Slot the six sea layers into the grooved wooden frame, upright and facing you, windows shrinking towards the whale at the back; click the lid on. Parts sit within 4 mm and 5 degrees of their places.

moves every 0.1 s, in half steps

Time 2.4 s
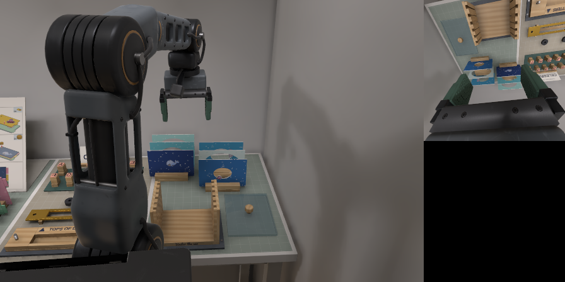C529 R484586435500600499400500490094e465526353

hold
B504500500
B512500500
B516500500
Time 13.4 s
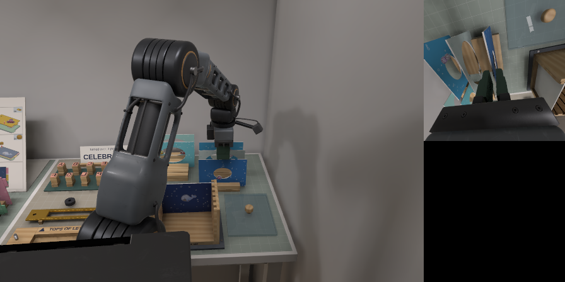C529 R508632462500600500502500400010e480541393

R500534500
R500524500500502500500
R500512500
hold
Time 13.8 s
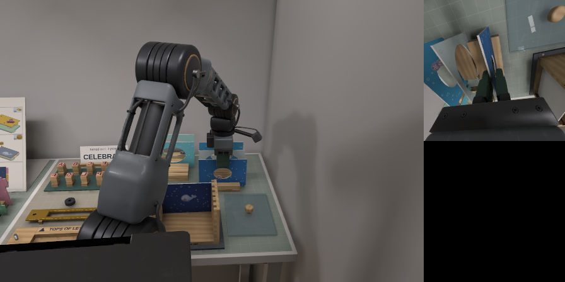C529 R508638462500600500501500400010e481543395

hold
R500500500500500500490
hold
hold
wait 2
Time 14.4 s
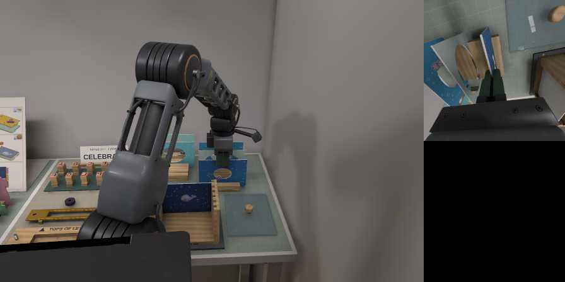C529 R508638462500600500501500400002e481543395

hold
R500496500
R500476500
R500452500500500500500
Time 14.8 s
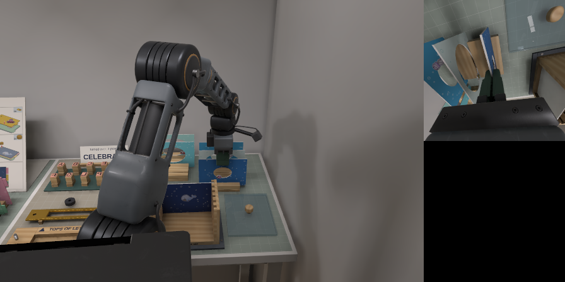C529 R508636462500600500501500400001e481542394

R498426499
R496410495
R493412489500498500500
R489424482
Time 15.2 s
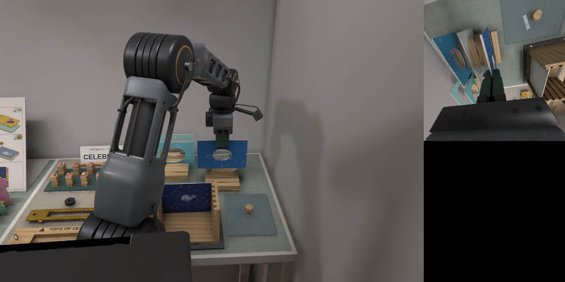C529 R507618461500600500502500400001e478537387

R485440478
R482454471500498500500
R477470464
R469484454
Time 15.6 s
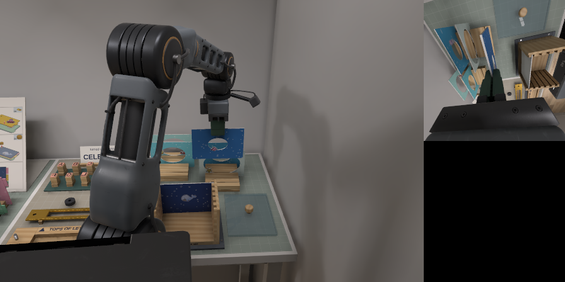C529 R503608455501600500503500400001e474532378

R456492433499498502500
R443498411
R432500398500496500500
R432500398
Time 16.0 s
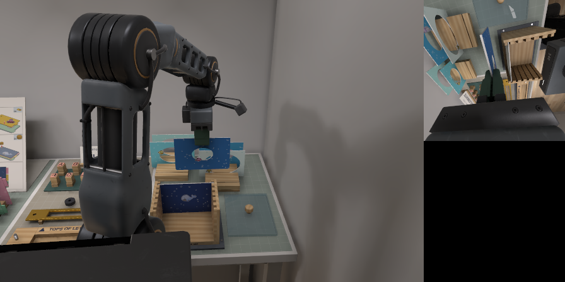C529 R493607439500600500504500400001e466527360

R445500415
R463502441
R480502470
hold
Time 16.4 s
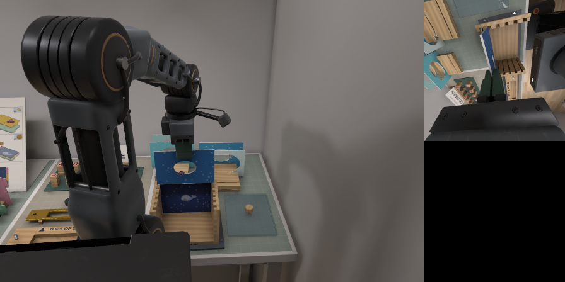C529 R482607423501600501505501400001e462526346

hold
hold
hold
R499506502498500499500
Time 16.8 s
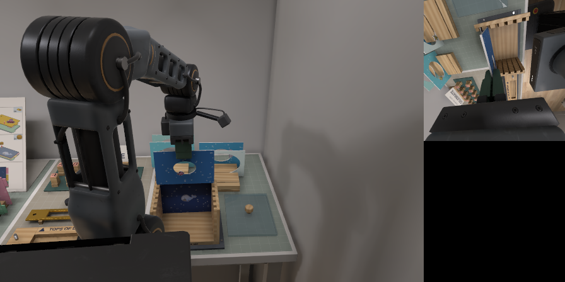C529 R482607423500600500505500400001e462526346

R499516502
R499524502
R502530501
R502546501
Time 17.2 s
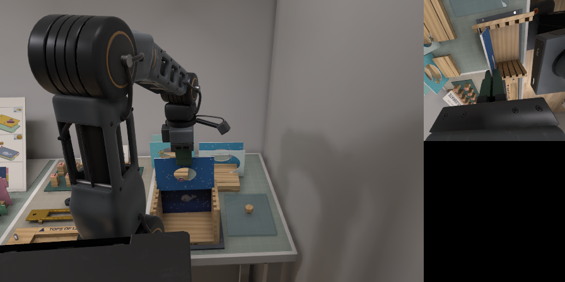C529 R482613423501600499505499400002e462526349

R500562500
R500574500
R500578500
R500568500
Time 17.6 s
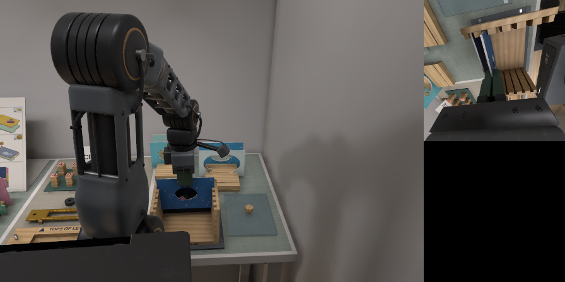C529 R482629423501600499505499400001e465526357

R500552500500500500500
R500532500
R502516501
hold
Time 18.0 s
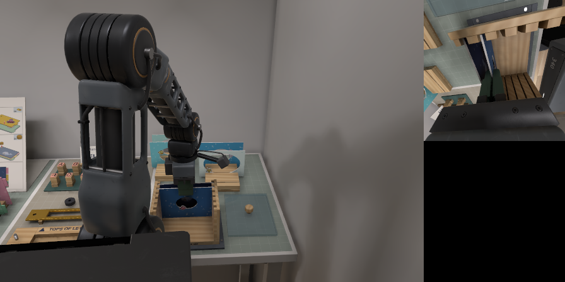C529 R483635423500600499505499400001e466527363

hold
R500502500500500500510
R500502500500500500509
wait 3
R500500500
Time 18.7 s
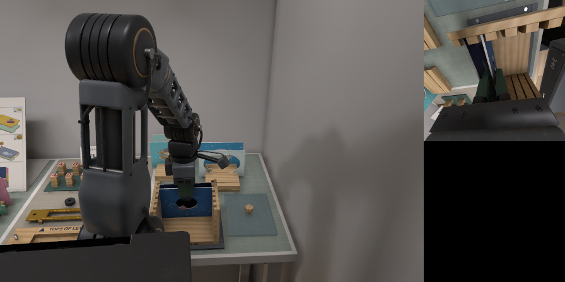C529 R483636423500600499505499400010e466527363

R500494500
R500468500
R500442500
R502434504
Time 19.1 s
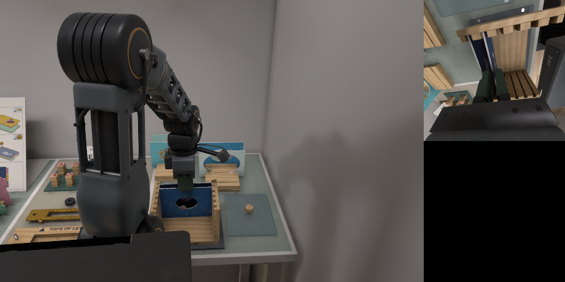C529 R483631423500600499505499400010e465526359

R505440512
R513454538
R524468562
R534484589500502500500
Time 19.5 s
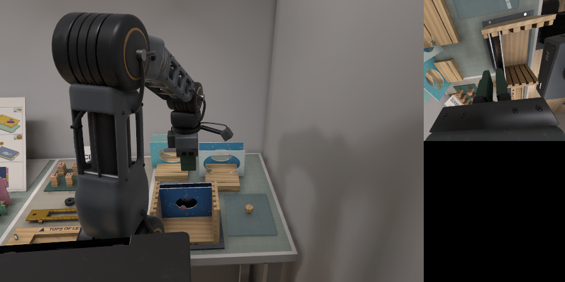C529 R485619429500600499505499400010e466527360

R540492607
R544498618500502500500
R547500622
R546500624503502499500
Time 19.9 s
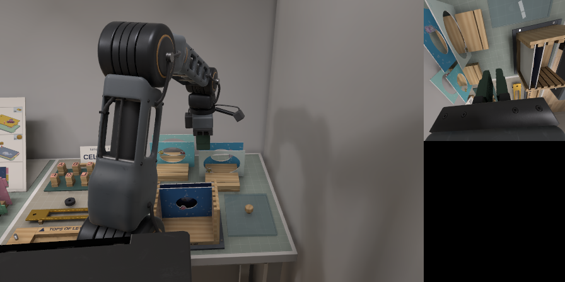C529 R495617456500600499504499400010e472534382

R545500621503504499500
R544504618
R543510613
R534522589
